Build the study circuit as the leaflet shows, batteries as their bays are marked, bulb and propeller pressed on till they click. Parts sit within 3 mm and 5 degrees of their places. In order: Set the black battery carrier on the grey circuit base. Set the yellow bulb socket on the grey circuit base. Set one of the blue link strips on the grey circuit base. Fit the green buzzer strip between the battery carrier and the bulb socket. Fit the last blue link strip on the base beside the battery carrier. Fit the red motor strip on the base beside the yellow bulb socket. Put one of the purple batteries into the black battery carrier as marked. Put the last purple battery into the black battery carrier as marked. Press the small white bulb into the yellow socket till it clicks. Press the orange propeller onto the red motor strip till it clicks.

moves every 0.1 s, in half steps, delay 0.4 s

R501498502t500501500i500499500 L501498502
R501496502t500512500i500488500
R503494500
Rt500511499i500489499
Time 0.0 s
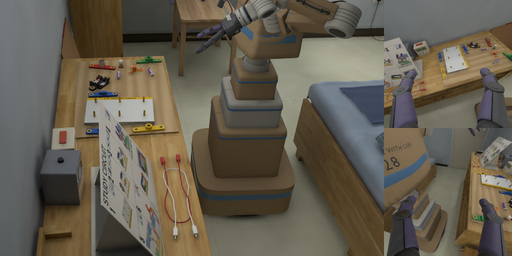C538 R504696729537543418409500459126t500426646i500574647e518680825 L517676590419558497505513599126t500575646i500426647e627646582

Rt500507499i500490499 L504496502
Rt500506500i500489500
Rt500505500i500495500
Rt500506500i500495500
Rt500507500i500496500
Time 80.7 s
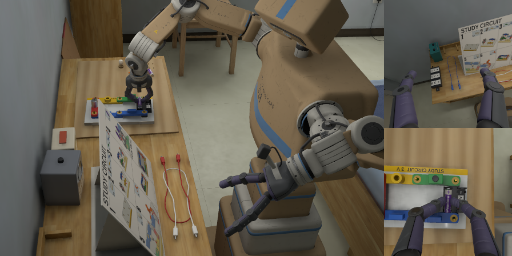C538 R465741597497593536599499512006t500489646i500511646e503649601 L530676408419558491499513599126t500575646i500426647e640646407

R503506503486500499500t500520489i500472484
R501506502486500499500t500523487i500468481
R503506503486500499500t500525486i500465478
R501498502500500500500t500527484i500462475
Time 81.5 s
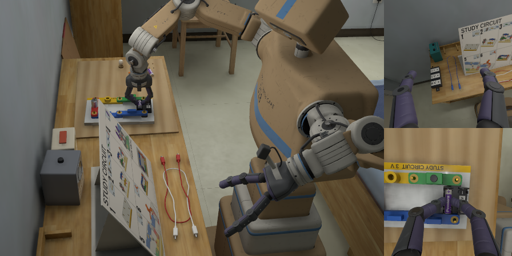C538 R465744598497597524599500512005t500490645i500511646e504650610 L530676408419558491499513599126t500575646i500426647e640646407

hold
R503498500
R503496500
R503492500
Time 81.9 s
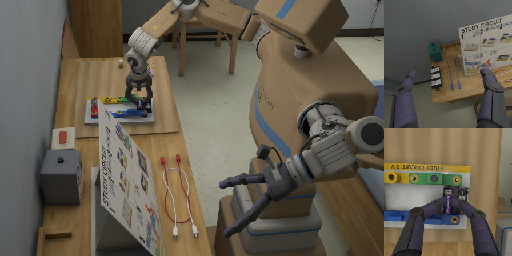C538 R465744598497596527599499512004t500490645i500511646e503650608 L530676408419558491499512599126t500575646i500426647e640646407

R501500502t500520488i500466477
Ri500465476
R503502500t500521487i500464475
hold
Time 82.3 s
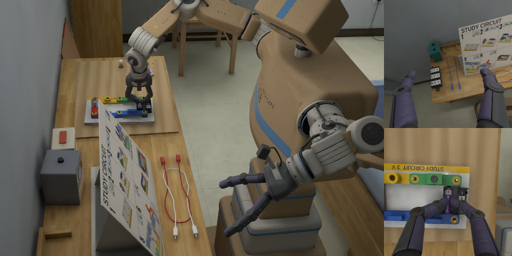C538 R465743598497596527599500512000t500494643i500509645e504650608 L530676408419558491499513599126t500575646i500426647e640646407

hold
hold
hold
R501502502
hold
R503502503
R501504504
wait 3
R502502506
hold
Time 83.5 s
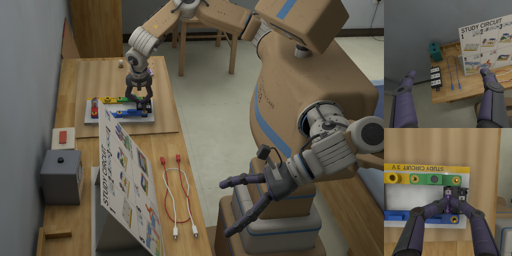C538 R465743598497596527599500512000t500494643i500509645e504650609 L530676408419558491499512599126t500575646i500426647e640646407

R501500507
R501500507
hold
hold
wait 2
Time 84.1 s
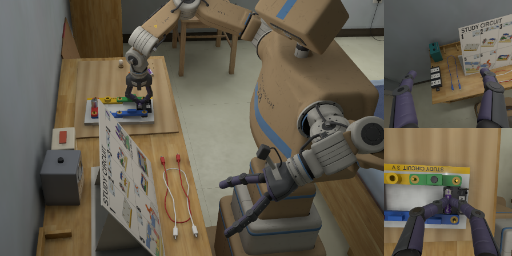C538 R465743598497596526599499512000t500494643i500509645e504650609 L530676408419558491499512599126t500575646i500426647e640646407

R502500509
hold
R501500510
hold
R501504507
R501506507
R501508507
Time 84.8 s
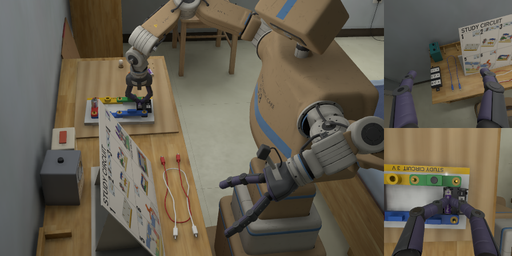C538 R465743599497596526599500512000t500494643i500509645e504650609 L530676408419558491499512599126t500575646i500426647e640646407

R502510506
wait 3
R502508506t500518489i500468478
R503504503t500505497i500484491
R501502502t500490502i500505499
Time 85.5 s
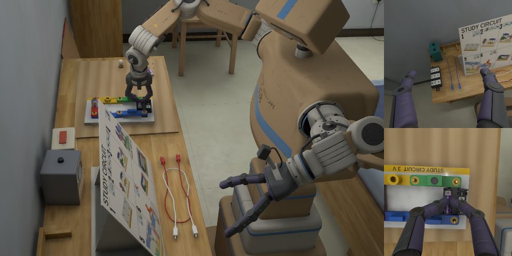C538 R465743599497596526599500512000t500494643i500509645e504650610 L530676408419558491499512599126t500575646i500426647e640646407

R503502500t500484503i500513501
R503500500t500482504i500516503
Ri500512503
Rt500497501i500504501
Rt500501500
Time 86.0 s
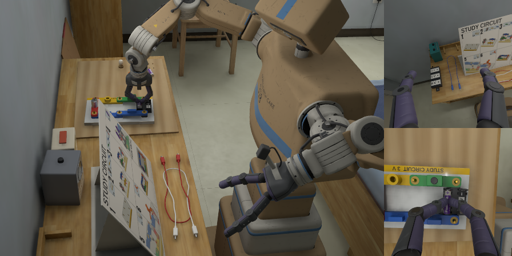C538 R465743599497596526599499512001t500491643i500509644e504650609 L530676408419558491499513599126t500575646i500426647e640646407

hold
hold
R499504498500508500500
R499508496498514501500
R500506497
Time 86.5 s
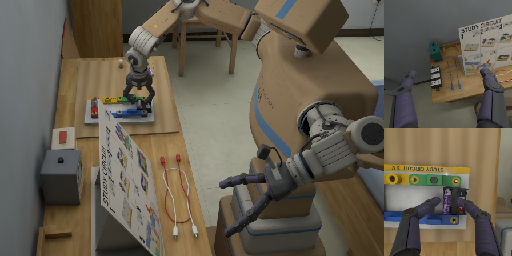C538 R465743598497596527599499512028t500477646i500522647e504650609 L530676408419558491499512599126t500575646i500426647e640646407

hold
hold
Rt500506500i500495500
hold
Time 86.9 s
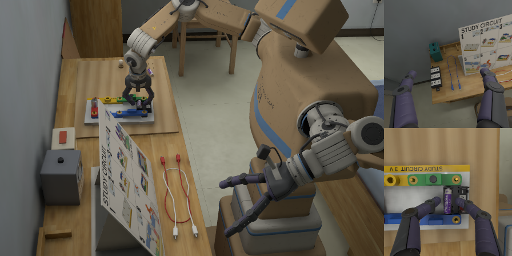C538 R464744598499596526600500506028t500477646i500522647e503651608 L530676408419558491499512599126t500575646i500426647e640646407

Rt500506500i500495500
Rt500506500i500495500
Rt500506500i500495500
Rt500506500i500495500
Rt500501499i500499499
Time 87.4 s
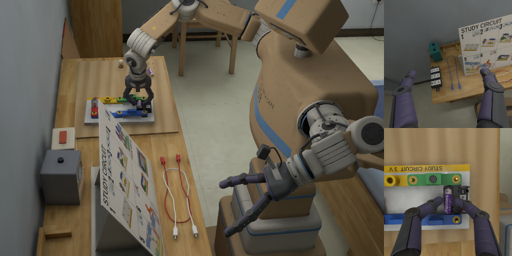C538 R464744598498596526600500506019t500482646i500518647e503651608 L530676408419558491499513599126t500575646i500426647e640646407

Rt500511495i500483493
Rt500521488i500468482
Rt500529483i500459473
hold
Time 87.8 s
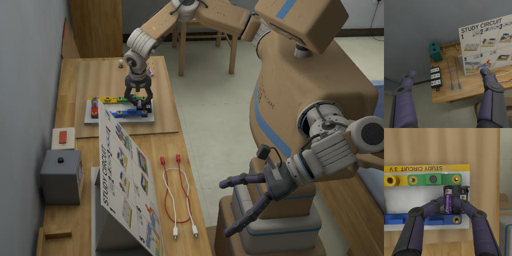C538 R464744598498596526600500506011t500487647i500515647e503651608 L530676408419558491499513599126t500575646i500426647e640646407

hold
R503494500508498501500t500522488i500467480
R503492500517496501500t500516492i500475487
R504492499521494503500t500512495i500480491
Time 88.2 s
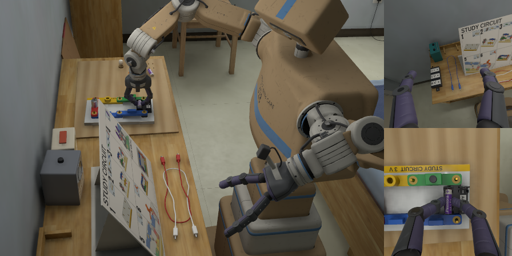C538 R464744598498596526600500506007t500489645i500513646e503651608 L530676408419558491499513599126t500575646i500426647e640646407

R504494499520494502500
R503496500513496500500
hold
R503498503
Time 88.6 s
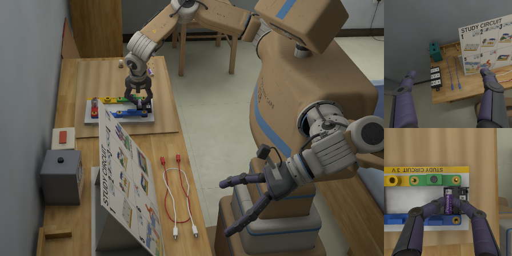C538 R464744598497594534600500508007t500489645i500513646e503651604 L530676408419558491499513599126t500575646i500426647e640646407

hold
hold
hold
R501502502501498502500
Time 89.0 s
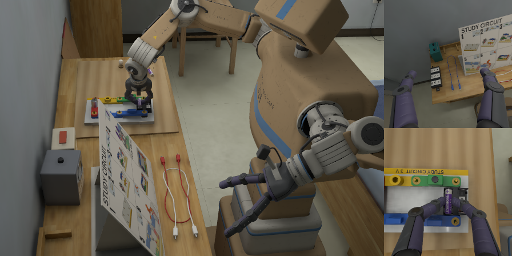C538 R465743598496591541599500510008t500489646i500513646e502652598 L530676408419558491499512599126t500575646i500426647e640646407

R501504502503498500500
R503506500506498500500
R503506500507500502500
R501506502507500502500
R501506502507500502500
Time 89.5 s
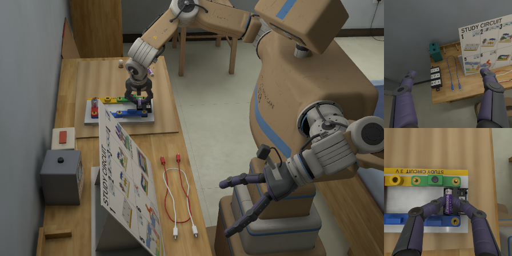C538 R465743598496591541599500511008t500488646i500513646e502652598 L530676408419558491499513599126t500575646i500426647e640646407

R503504500506500500500
R501502502
hold
R503500503t500514493i500478489
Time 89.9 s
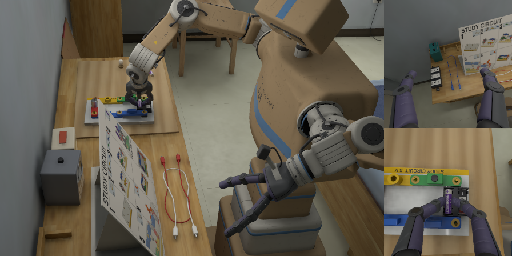C538 R465745597495589545599500511008t500488646i500513646e502654595 L530676408419558491499512599126t500575646i500426647e640646407

Rt500517492i500474487
Rt500520490i500471484
Rt500517492i500476488
R501498502t500506498i500491497
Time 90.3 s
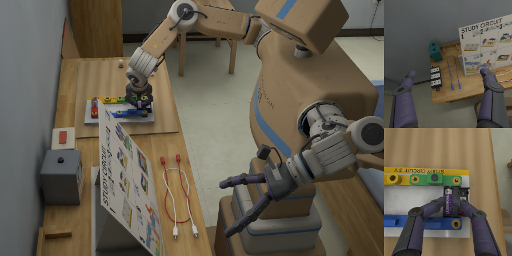C538 R465746597495588548599500511008t500488646i500513646e502655593 L530676408419558491499512599126t500575646i500426647e640646407

Rt500499500i500501500
R501494502t500496500i500503500
R503488503t500495500i500505500
R503478503t500484500i500515500
R502468506t500486500i500512500
R505460530497496500500t500491500
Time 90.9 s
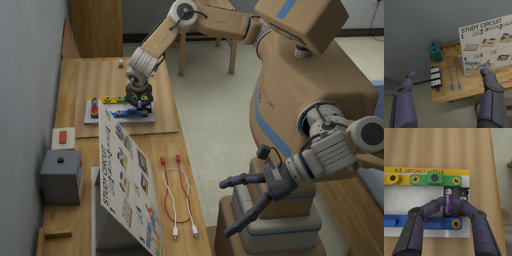C538 R465746597495588548599500511011t500487646i500514647e502655593 L530676408419558491499513599126t500575646i500426647e640646407

R508458562497492500500
R512470589497490500500
R513488602497488500500
R512500605496488498500e526484593
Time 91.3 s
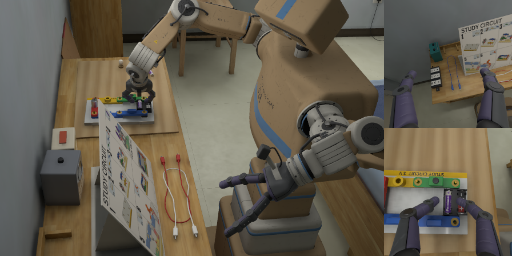C538 R465741598494588547599500512037t500473646i500526647e502652594 L530676408419558492499512599126t500575646i500426647e640646407

R512504607496488498500
R512508607497488500500
R512512605497488500500e538520594
R512516605497488500500e543536597
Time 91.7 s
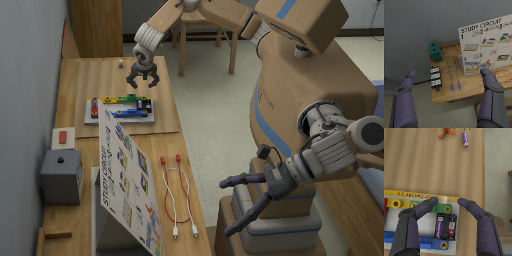C538 R467736617491589544598500520039t500472646i500527646e506645613 L530676408419558492499513599126t500575646i500426647e640646407

R512518605497488500500e548544591
R511522600497488500500e550550581
R511522590497490500500e548546567
R509520566500492500500e532536541
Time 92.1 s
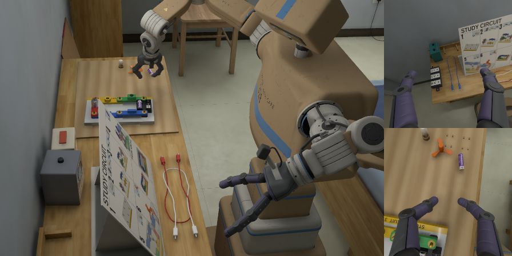C538 R469739640488591541596500529039t500472646i500528646e514646633 L530676408419558492499512599126t500575646i500426647e640647407

R506518545e521528524
R504508520
R502500506
hold
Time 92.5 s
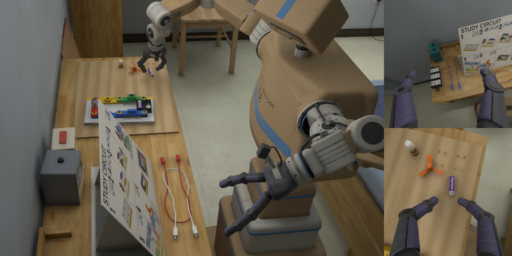C538 R471743658486592537594500535039t500472646i500528646e524655651 L530676408419558491499513599126t500575646i500426647e640647407

hold
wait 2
R502496496
hold
hold
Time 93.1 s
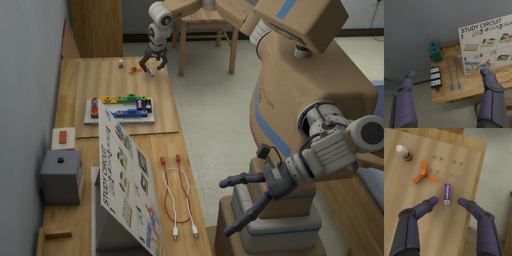C538 R472746664485591538593500537039t500472646i500528646e527659654 L530676408419558491499513599126t500575646i500426647e640647407

hold
R496510511t500506500i500495500
R493522519
R494524518t500506500e498520501
R498520513t500506500i500495500e500522503
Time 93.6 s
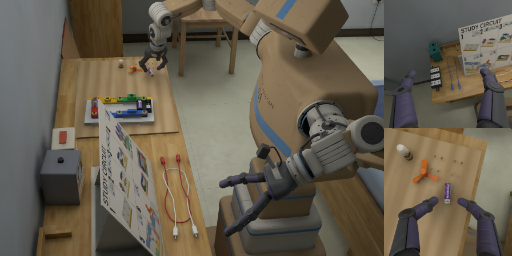C538 R472746664485591538593500537039t500472646i500528646e527659654 L530676408419558491499513599126t500575646i500426647e640647407

R501510507t500506500i500496500
R501502502t500506500i500496500
Rt500506500i500495500
Rt500506500
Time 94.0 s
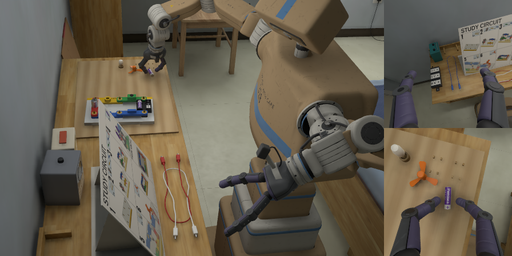C538 R470750667485591538593500537029t500478646i500523646e526662653 L530676408419558491499513599126t500575646i500426647e640647407

Rt500506500i500495500
Rt500506500i500495500
Rt500504499i500495500
R503500500t500511495i500485494
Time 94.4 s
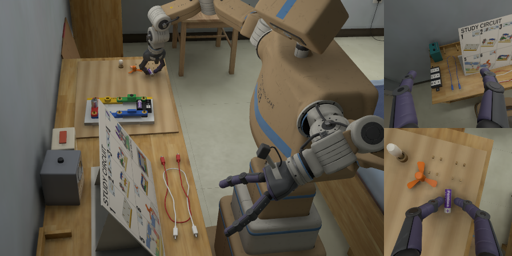C538 R470752668485591538593500537018t500484646i500519646e526663654 L530676408419558491499513599126t500575646i500426647e640647407

Rt500521488i500470483
Rt500528482i500460473
hold
Rt500527483
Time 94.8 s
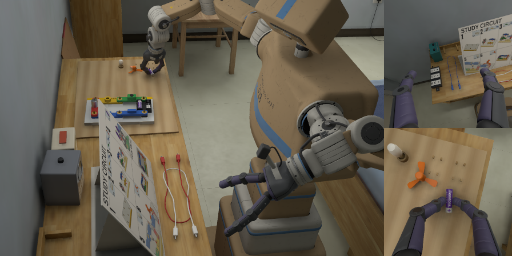C538 R470751668485591538593500537010t500489647i500516647e526663654 L530676408419558491499513599126t500575646i500426647e640646407

Ri500461475
R503492500
R503486500
R500480500t500524486i500463477
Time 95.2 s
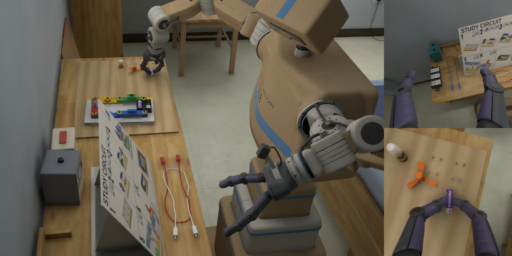C538 R470752668485591538593500537006t500491645i500514646e526663654 L530676408419558491499513599126t500575646i500426647e640646407

R500476494t500519490i500471484
R502466472498504501500t500513494i500479490
R503456445497508500500t500512495i500480491
R503454414496510498500t500514494i500478490
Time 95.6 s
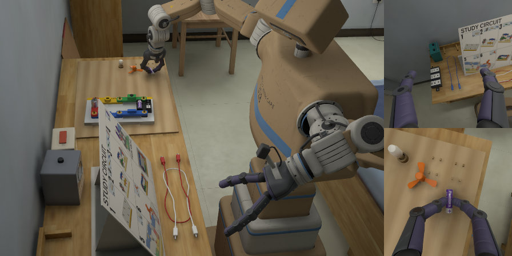C538 R470750668485591538593500537005t500492645i500514646e526663654 L530676408419558491499513599126t500575646i500426647e640647407

R503458392497512497500t500517491i500474487e459456448
R505464385497512497500t500520489i500471484e453446432
R507468381496512498500t500523487i500467481e454442421
R507474379496514498500t500525485i500464478e456446411
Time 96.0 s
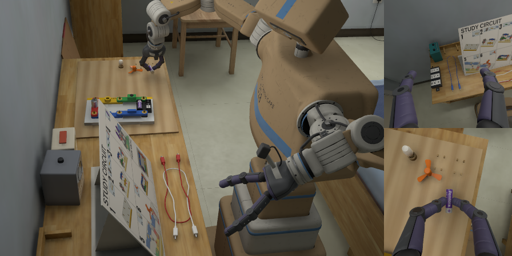C538 R470743659486592537594501534007t500490646i500514646e526660653 L530676408419558491498513599126t500575646i500426647e640646407

R507480379496514498500t500527483i500461474e461452404
R507488381495514497500e465472406
R504496381495512497500e468488409
R505508394496512498500e473502421
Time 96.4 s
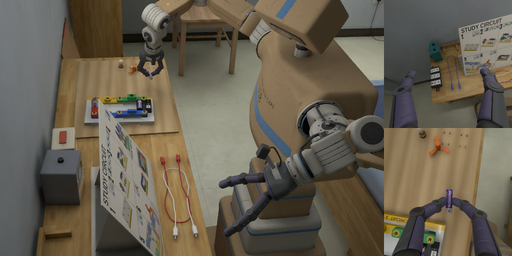C538 R471736634490593536597501526006t500491646i500514646e517650640 L530676408419558491498513599126t500575646i500426647e640646407

R506518414494510500500t500522488i500467481e479504429
R505526446497506500500t500516492i500475487e487506451
R503526476497504500500t500513494i500479490
R502518493t500512494i500480491
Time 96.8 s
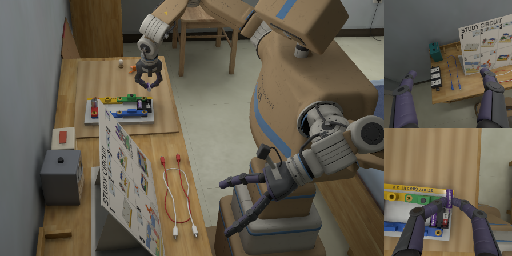C538 R472735609494594534599500516005t500492645i500513646e509643620 L530676408419558491498513599126t500575646i500426647e640646407

Ri500481491
Rt500513494
hold
R501498502
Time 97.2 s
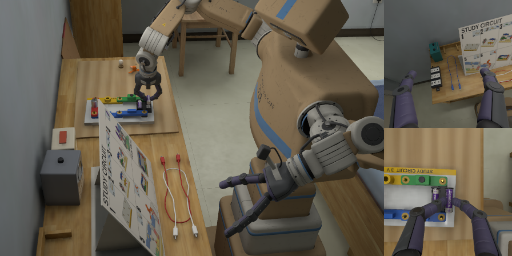C538 R472740598496594533599500511006t500491646i500514646e505645609 L530676408419558491499513599126t500575646i500426647e640646407

hold
R501498504
hold
R501498504
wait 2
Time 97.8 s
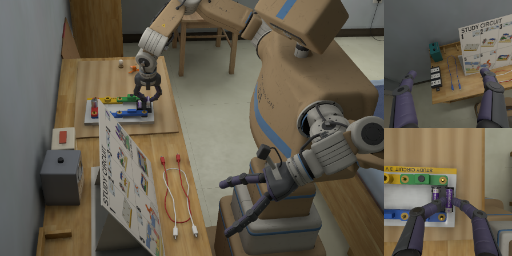C538 R472740598496595532599500512006t500490646i500514646e505645609 L530676408419558491499513599126t500575646i500426647e640647407

hold
R504500502
R506504500500498500500
R503506500
R501506502
R501506502503500500500
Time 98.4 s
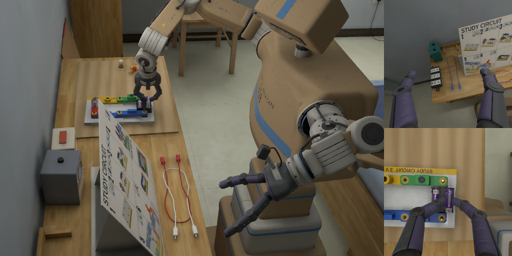C538 R472740599496595532599500512006t500490646i500514646e505645609 L530676408419558491499513599126t500575646i500426647e640647407

R503506503
R501508502504500502500
R503508500507500502500
R502508499508500501500
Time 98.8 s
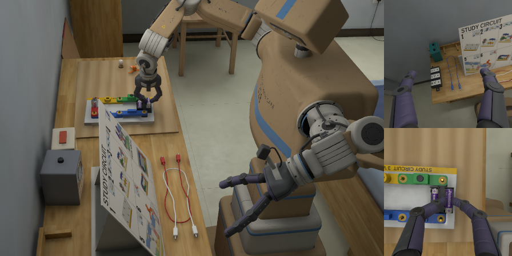C538 R473742599496594533599500512006t500490646i500514646e505646609 L530676408419558491499513599126t500575646i500426647e640647407

R502508499508500501500
R503506500507500502500
hold
R503500503
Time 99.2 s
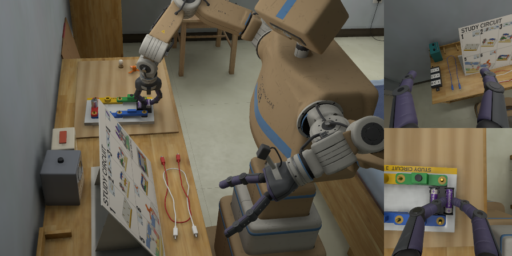C538 R473744599495593537599500513006t500490646i500514646e504648607 L530676408419558491499513599126t500575646i500426647e640647407

hold
hold
R501498502t500511495i500484493
R501496502t500504499i500494498
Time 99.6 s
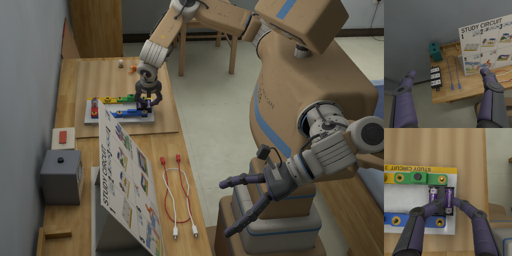C538 R473745598495591541599500512006t500490646i500514646e503649603 L530676408419558491499512599126t500575646i500426647e640646407

R501494502t500499500i500501500
R503488503t500497500i500503500
R503476503t500495500i500505500
R500468506500498500500t500481500i500517500
R490466529500492500500i500513500
R479470559503482500500i500510500
R469478587503474500500
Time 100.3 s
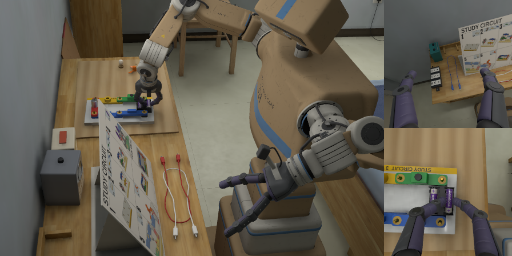C538 R473744598495591541599500513010t500489646i500515646e503649603 L530676408419558491499513599126t500575646i500426647e640647407

R463488602503470500500
R458494611504466502500
R456496613505466503500e523520586
R457498610504466505500e526538593
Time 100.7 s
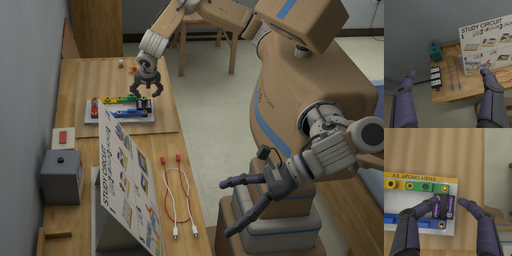C538 R470738605492591541598500519041t500471646i500529646e505644608 L530676408419558492499512599126t500575646i500426647e640647407

R458502614504466505500e533548595
R459504613504466505500e537554587
R459504613505466503500e538552573
R458504611505466503500e532554557
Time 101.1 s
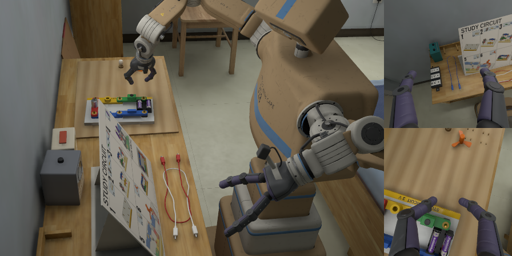C538 R461737627482590540591500542043t500470646i500530646e510645625 L530676408419558492499513599126t500575646i500426647e640647407

R458506611504466505500e530546545
R465510601502470506500e516536528
R469510584502474506500e505528512
R475508558501482504500
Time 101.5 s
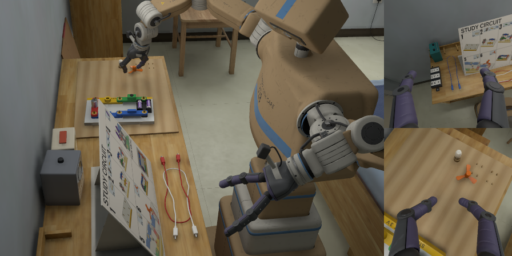C538 R451738651471589536578500563043t500470646i500530646e518655643 L530676408419558491499513599126t500575646i500426647e640647407

R484506537503490503500
R493504516
R498500504500498503500
hold
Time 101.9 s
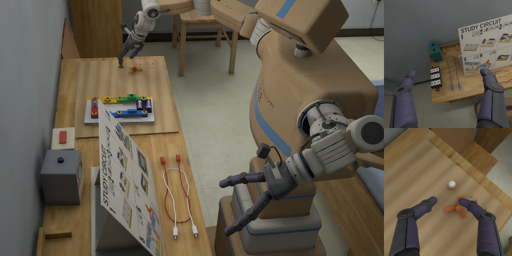C538 R443740673462588530562500578043t500470646i500530646e522663650 L530676408419558491499513599126t500575646i500426647e640647407

hold
hold
hold
R502496496
